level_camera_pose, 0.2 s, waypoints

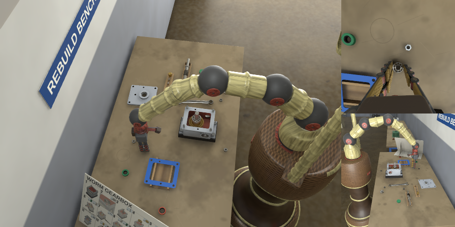R -184 1438 713, 0 100 0, 0 0 100, 33. Base. Camera 1465, -3 85 53, 100 4 0
R454860428500600500500500600033 B500500500

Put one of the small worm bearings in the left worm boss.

R455855428501600505495495600000
